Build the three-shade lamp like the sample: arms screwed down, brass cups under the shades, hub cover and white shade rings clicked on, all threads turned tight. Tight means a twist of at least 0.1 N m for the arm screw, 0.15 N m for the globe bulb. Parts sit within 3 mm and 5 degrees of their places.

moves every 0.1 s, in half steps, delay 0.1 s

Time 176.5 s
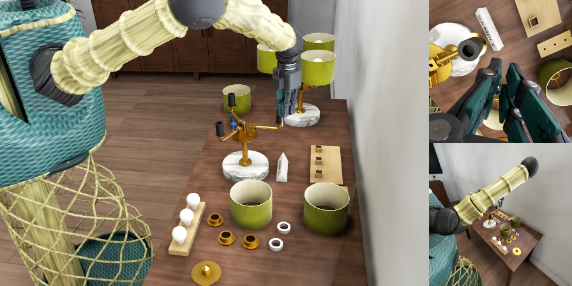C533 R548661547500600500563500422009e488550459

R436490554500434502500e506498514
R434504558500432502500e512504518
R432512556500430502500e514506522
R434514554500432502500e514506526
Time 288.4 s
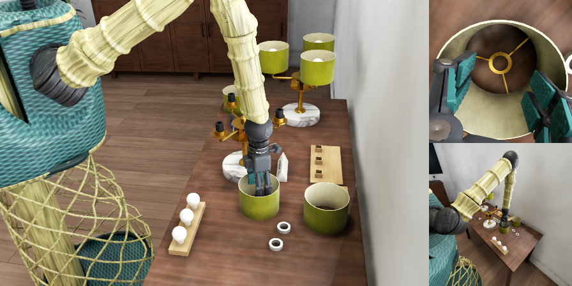C533 R523716512500600500521500402070e495542495

R500498500500500500530
hold
hold
hold
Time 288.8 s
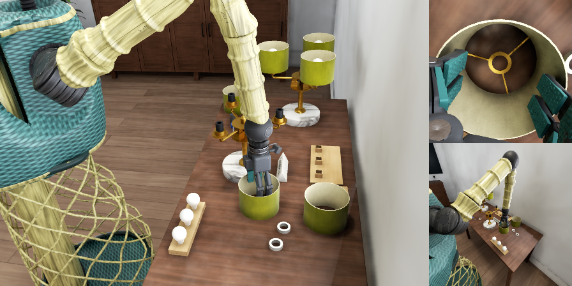C533 R523716512500600500521500402096e495542494

R498498502
R498490502
R500482500
R500468500
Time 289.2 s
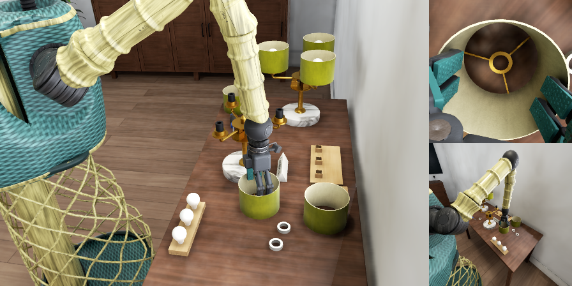C533 R523714512500600500521500402097e495542494

R498458500
R500460502
R500470500
R500486500
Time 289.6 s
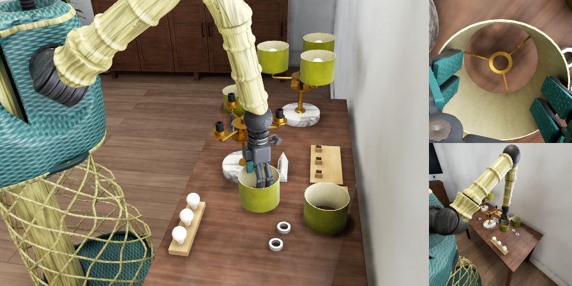C533 R523707512500600500521500402097e491536491

hold
hold
R498498502
R498496502
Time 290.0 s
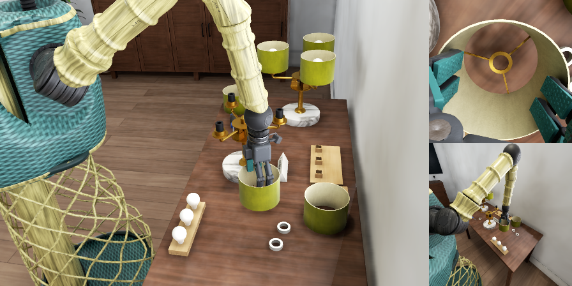C533 R523706512500600500521500402097e490535490

R496484504
R494468510
R488440518
R484416526e446440486
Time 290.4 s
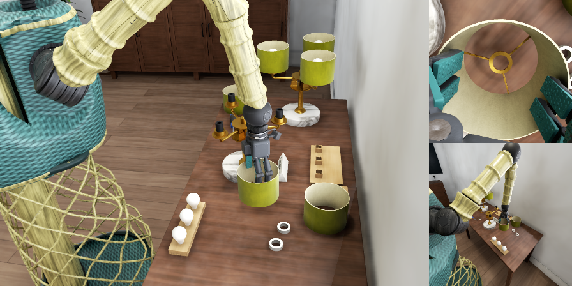C533 R522701513500600500521500402097e488532490

R480402530e436434480
R480400532e432434480
R482398530e430438480
R482398530e428442476
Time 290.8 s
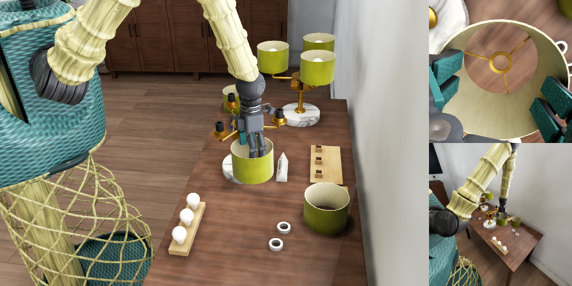C533 R518680520500600500521500402097e474518487

R480398532e426446476
R480400534e428452478
R478402536e430456482
R476408540e434460488
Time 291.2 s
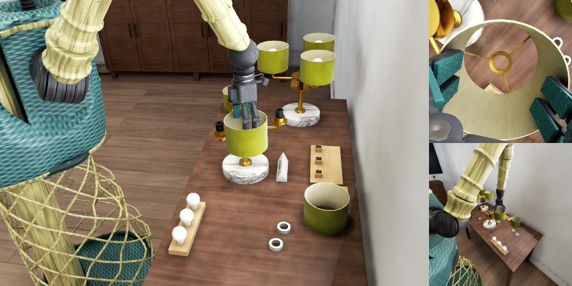C533 R514658526500600500521500402097e458505483

R470422548e444466502
R464440558e456472516
R462466564498500500500e474478532
R460492564
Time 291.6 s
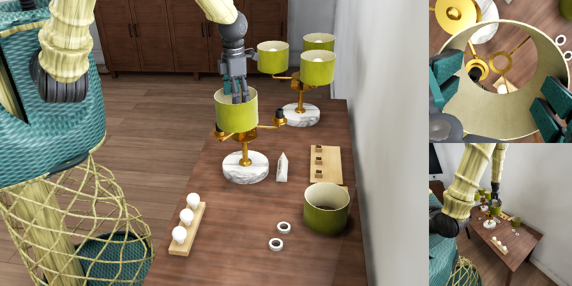C533 R507643537500600500521500402097e445497484

R470506546
R484512526
R494510510
R498504502
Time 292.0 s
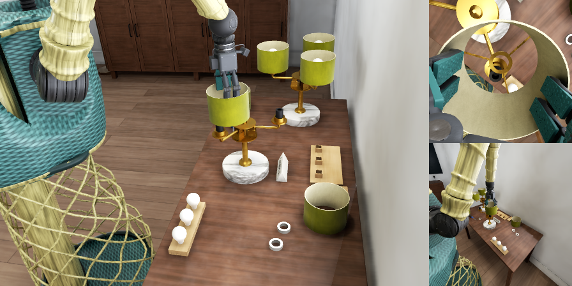C533 R502644546500600499521499402097e444495492

hold
hold
R498498500
R488500498
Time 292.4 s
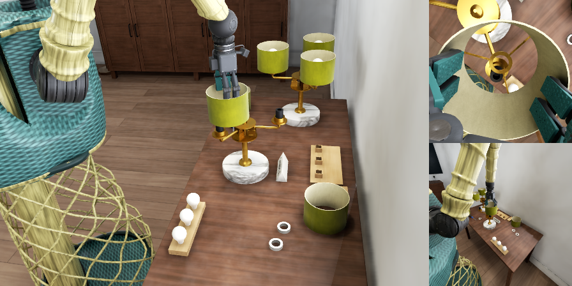C533 R501644546500600499521499402097e445495492

R476504496
R464506492
R460508492
R472508494
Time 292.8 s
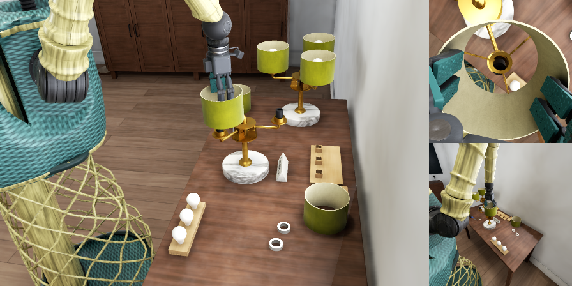C533 R496645544500600500521500402097e442494492

R486506496
R496506498
R498508500
R498510502
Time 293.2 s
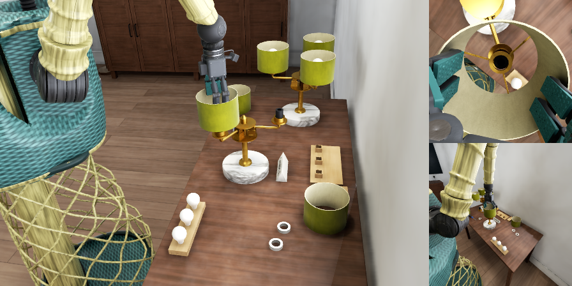C533 R493647544500600500521499402097e441493493

R498514502
R500510500
hold
hold
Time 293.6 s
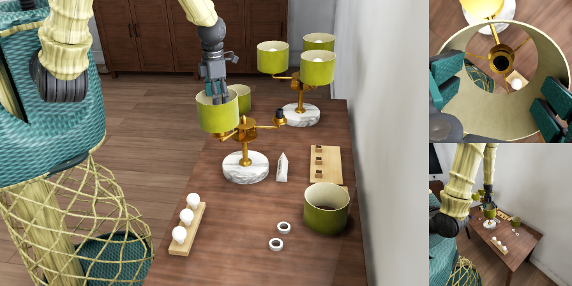C533 R493648544501600499521499402098e442493495

R498498498
R498490500
R500490500e496502482
Re500502486
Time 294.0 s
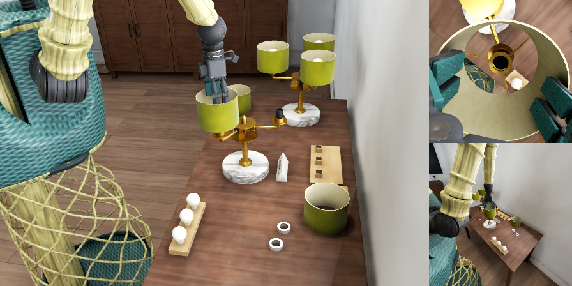C533 R493647544500600499521499402097e441493494

R500498500
hold
hold
hold
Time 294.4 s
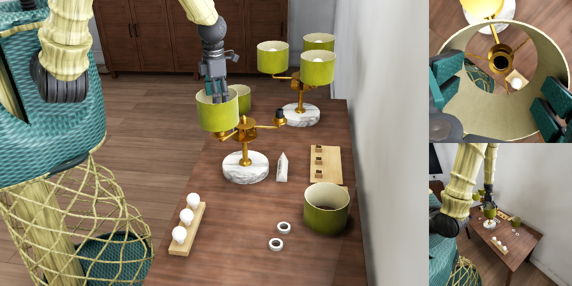C533 R493647544500600500521499402097e441493492

hold
R502502500500500502500
R504504500502500504500
R504510500
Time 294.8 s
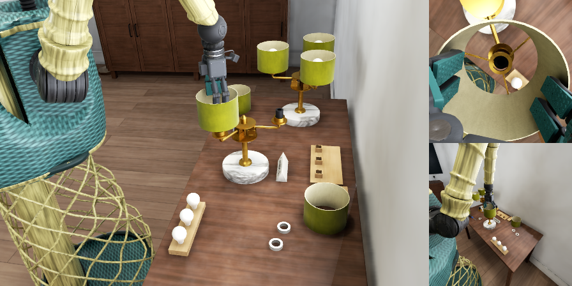C533 R493647544499600500521500402097e442494492

R502514500
R498510502
R498502502
hold
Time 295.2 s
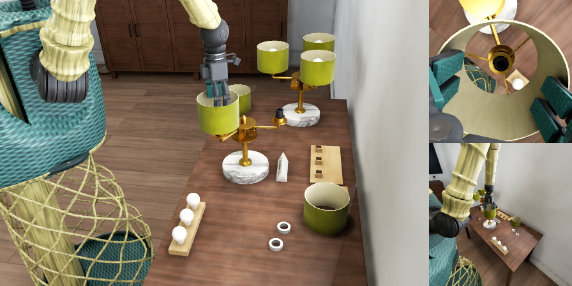C533 R494649544498600500521501402097e445495492

hold
R500504500
R500510502
R500516502
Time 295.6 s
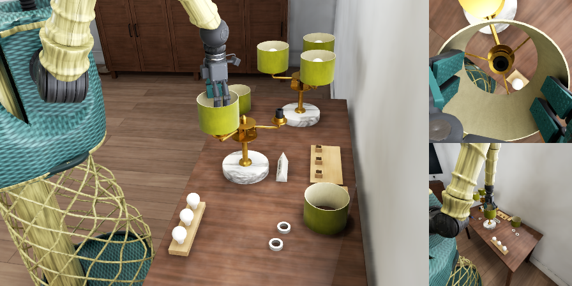C533 R494650543498600500521501402097e445495492

R500520500
R498518500
R498512500
hold
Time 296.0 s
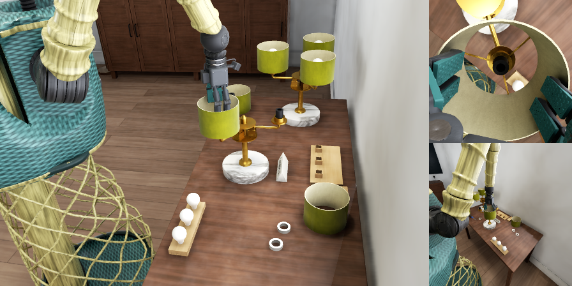C533 R494654543498600500521501402097e448496495

hold
R500500500
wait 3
R498500502500500500490
R500500502500500500490
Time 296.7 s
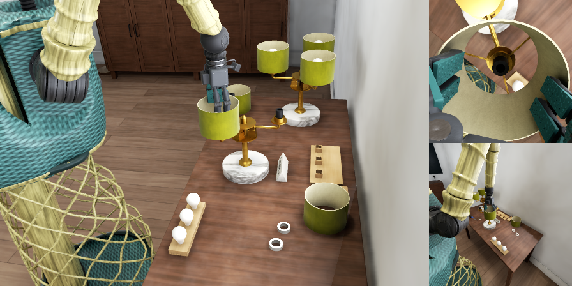C533 R494654543499600500521501402097e448497495

R500500500500500500490
R500500500500500500482
hold
hold
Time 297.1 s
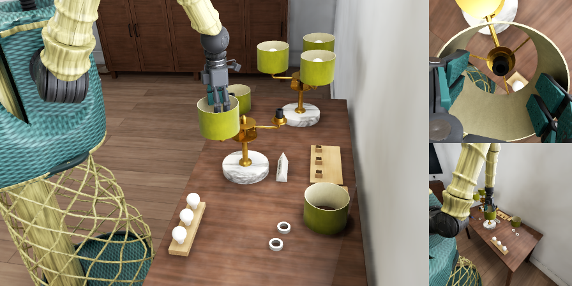C533 R494654543499600501521501402075e448497495

R500492500
R500478500
R506460496
R516446490
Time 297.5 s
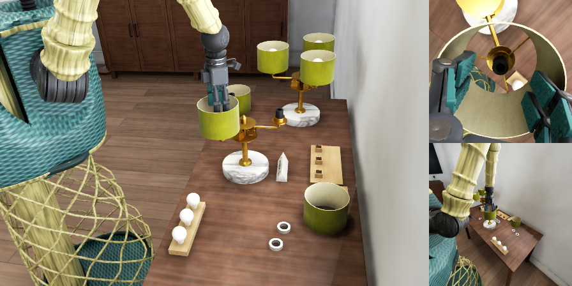C533 R494652543498600500521501402070e447496494

R536448478498504500500e476498452
R560466462498506500500e500510454
R580486450500508500500
R590502444500508500500
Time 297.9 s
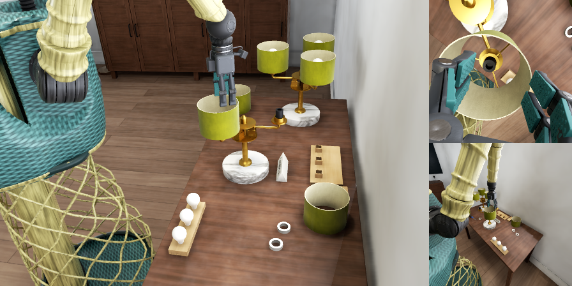C533 R501642538499600500519500402070e442496484

R590514444500508500500
R584528448498508498500e550536482
R578546450498508498500e558540490
R576562452498508498500e564544496
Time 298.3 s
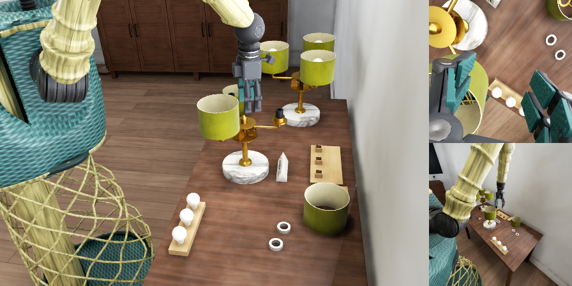C533 R520645526498600501513501401070e451502477

R574570454500508498500e568550498
R572574454500506498500e566554496
R570572454498506498500e566558496
R570572456498506498500
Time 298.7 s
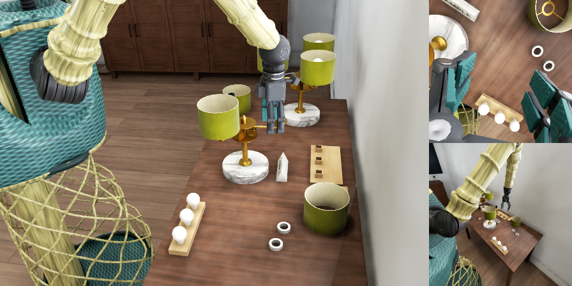C533 R536659516498600501508501400070e465514475

R572574456500506496500
R570574456500506496500
R570572456500508498500
R570572456500508498500
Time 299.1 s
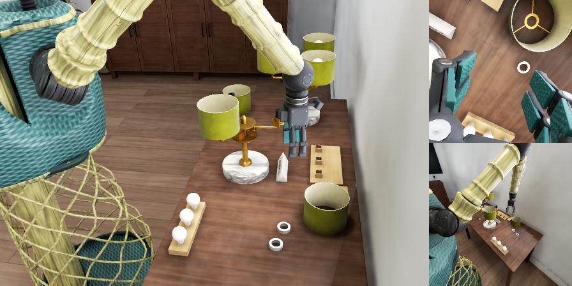C533 R552675506499600500503500400070e479527473

R570574456500506498500
R568570458498506498500e548578488
R558560464498506498500e538568490
R542544474
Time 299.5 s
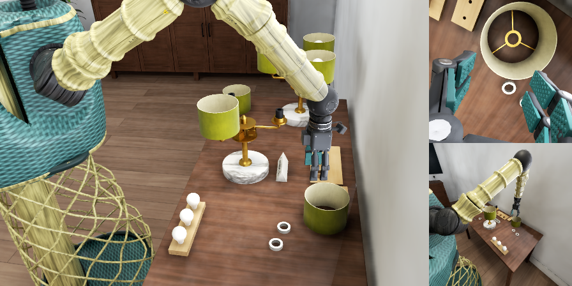C533 R567690496498600500497500400070e490544471

R524526486500502496500
R510508496
R502500502500500498500
hold
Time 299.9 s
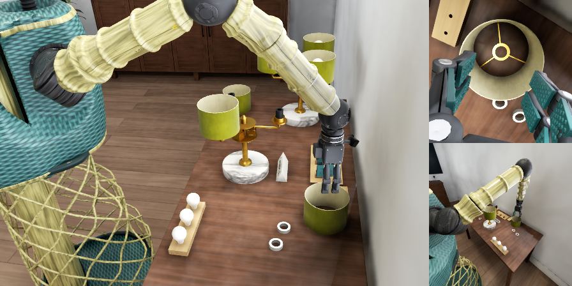C533 R574697492500600500495500400070e494552470

hold
R500512502
R500526500
R500548500
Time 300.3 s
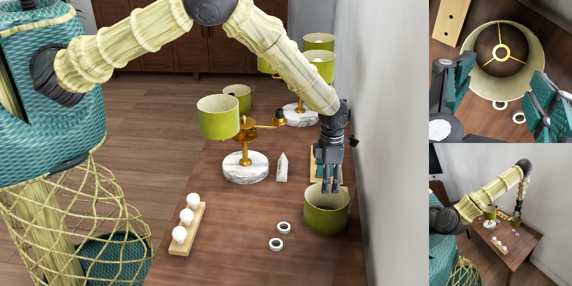C533 R574698492500600500496500400070e494552470

R502560500
R500562500
R500552500
R498536500
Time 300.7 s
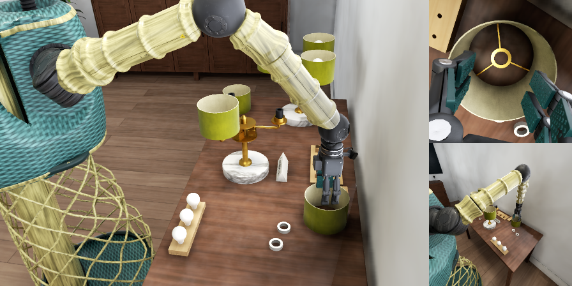C533 R574710492499600500496500400070e499560472

R500520502
hold
R498500500
hold
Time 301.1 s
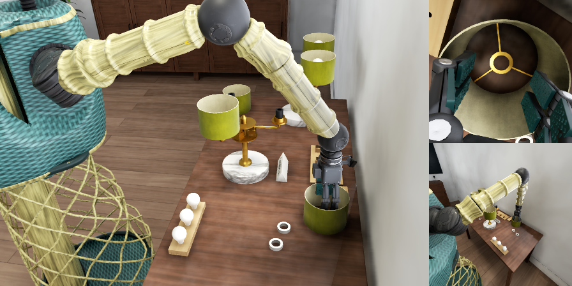C533 R574715492500600500496500400070e501564473

hold
R500498502500500500530
hold
hold
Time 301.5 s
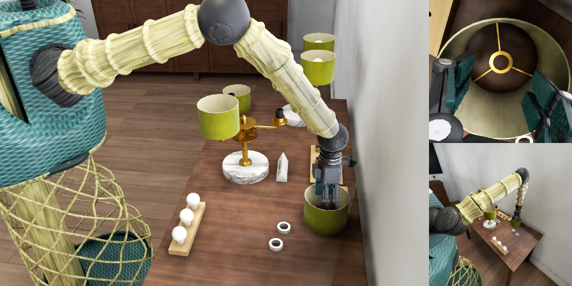C533 R574715492500600500496500400072e501564473

hold
hold
R498490500
R498480500
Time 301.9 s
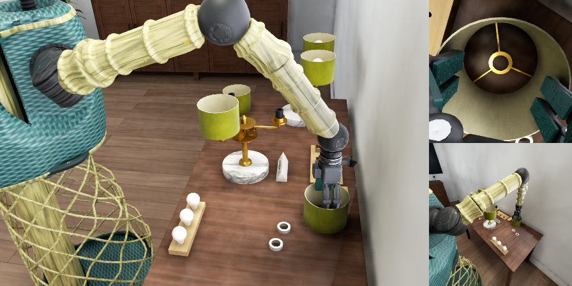C533 R574715492500600500496500400097e501564473

R500466502
R500456502e484472490
R498460502e484476486
R498470500e490482494
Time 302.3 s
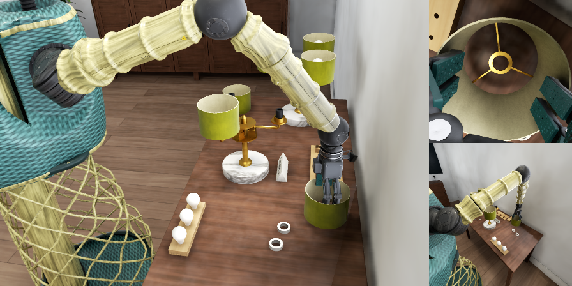C533 R574709492500600500496500400097e499560472

R498484500e496490500
R500494502e498496500
hold
hold
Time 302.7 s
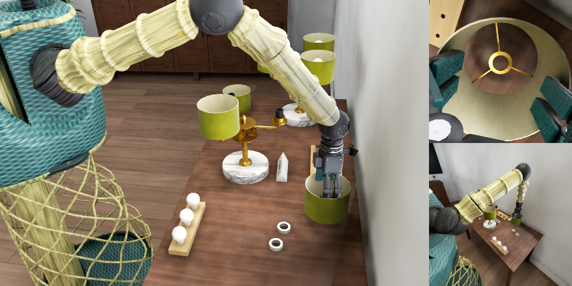C533 R574705492500600500496500400097e497557471

R496484510
R492468524
R488444544
R482426560
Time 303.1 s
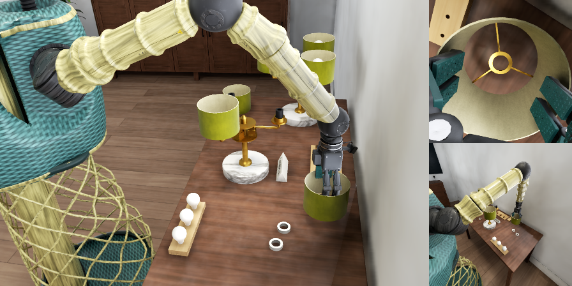C533 R574702494500600500495500400097e496555472

R480414570
R480412570500500500500e470436530
R480412568e468438526
R480414568500500500500e468440528
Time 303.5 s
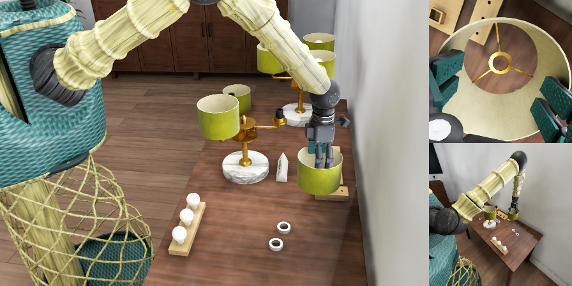C533 R570685508500600500495500400097e491541479

R480412572e468442530
R480412572e466446530
R480412570e466450530
R480414568e466452530
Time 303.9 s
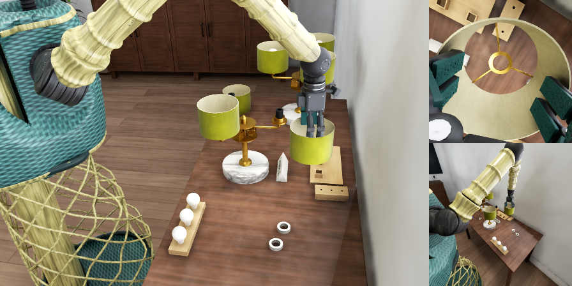C533 R565667523501600500495500400097e484528486

R480416570e466454530
R480418572e468458530
R478434576e474466536
R476452582e482474542
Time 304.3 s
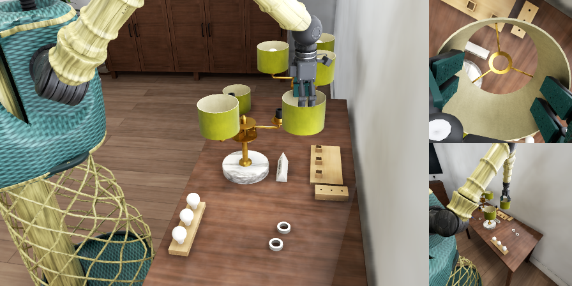C533 R561648538501600500496500400097e476518493

R478476582e492484548
R480494578e498492550
R484510556e504502536
R490514530
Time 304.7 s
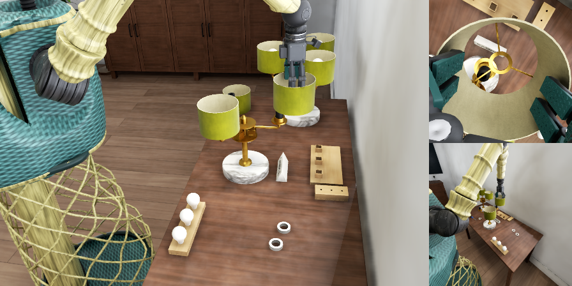C533 R556642555500600500496500400097e474514503

R496508510
hold
hold
R488500502
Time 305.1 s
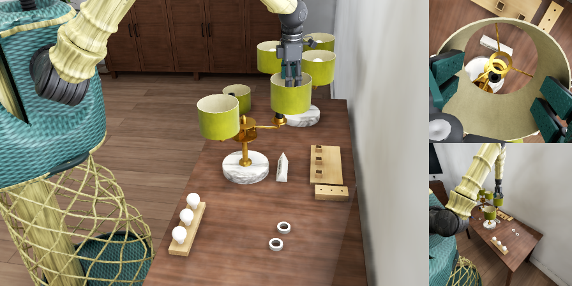C533 R555644559500600500496500400097e474514506

R474504502
R462506502
R456508504
R468508504
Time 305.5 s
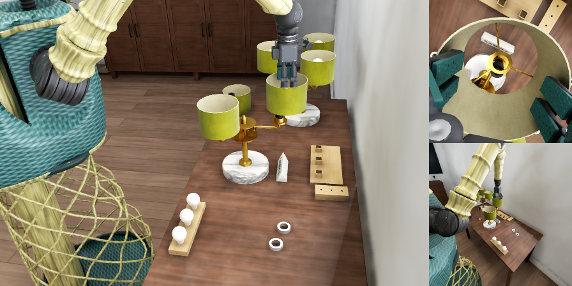C533 R550645559500600500496500400097e472513506

R484506502
R496506500
R498508500
R498510500
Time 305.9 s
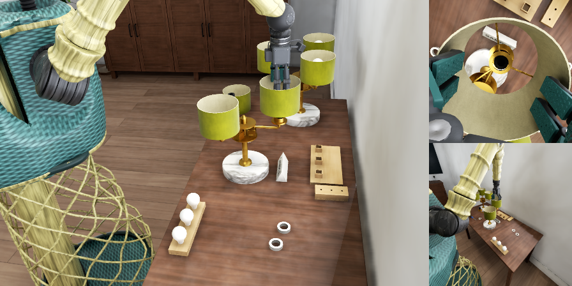C533 R546647560500600500496500400097e471511507

R498512500
R498510500
hold
hold
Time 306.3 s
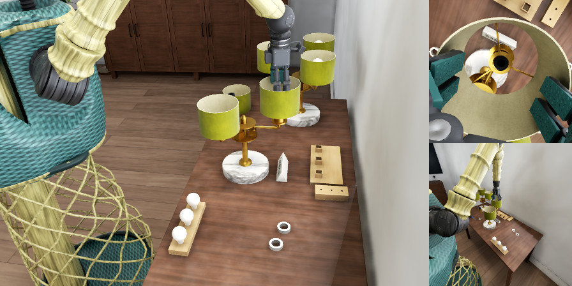C533 R546648560501600500496500400098e471512508

R500500500
R498492500
R498490500
hold
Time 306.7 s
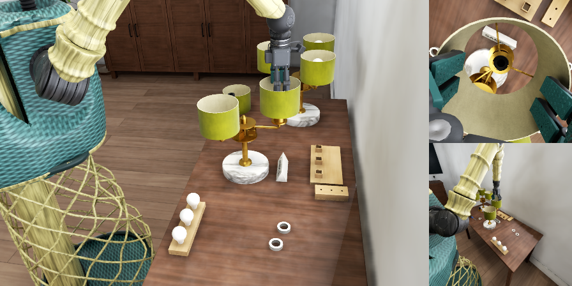C533 R546648560500600500496500400098e471511507

hold
hold
R502502500
R502504500500500502500
